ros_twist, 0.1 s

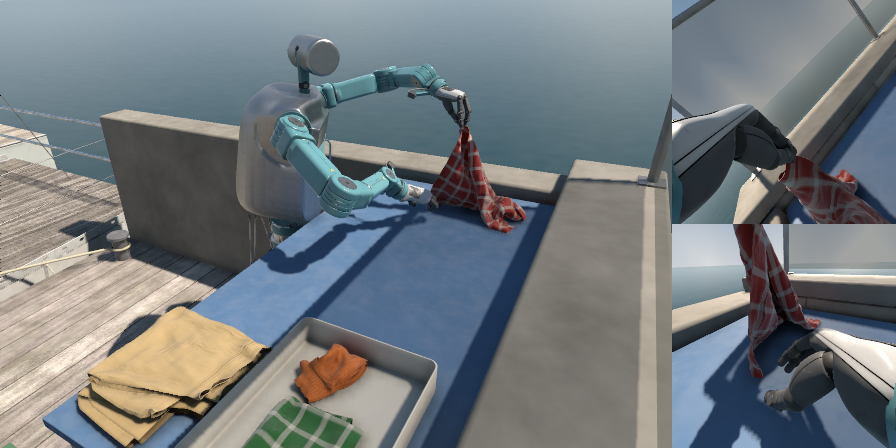R 511 -103 46, 16 65 -74, 97 -23 1, 42, tips 15 19 124, 21 76 126, 4 75 126. L 626 -51 322, 34 -32 -88, -64 61 -47, 0, tips 14 -43 124, 21 -49 125, 4 -46 125. Base. Camera 396 -1632 752, -11 88 -46, 99 11 -3

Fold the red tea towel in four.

right_twist: {linear: {x: 0.000, y: 0.000, z: 0.000}, angular: {x: 0.00, y: 0.00, z: 0.00}}
right_gripper: {position: 0.042}
right_thumb: {thumb_x: 0.000, thumb_y: 0.000, thumb_z: 0.000}
right_index: {index_x: 0.000, index_y: 0.000, index_z: 0.000}
right_middle: {middle_x: 0.000, middle_y: 0.000, middle_z: 0.000}
left_twist: {linear: {x: 0.000, y: 0.000, z: 0.000}, angular: {x: 0.00, y: 0.00, z: 0.00}}
left_gripper: {position: 0.000}
left_thumb: {thumb_x: 0.000, thumb_y: 0.000, thumb_z: 0.000}
left_index: {index_x: 0.000, index_y: 0.000, index_z: 0.000}
left_middle: {middle_x: 0.000, middle_y: 0.000, middle_z: 0.000}
cmd_vel: {linear: {x: 0.000, y: 0.000}, angular: {z: 0.00}}
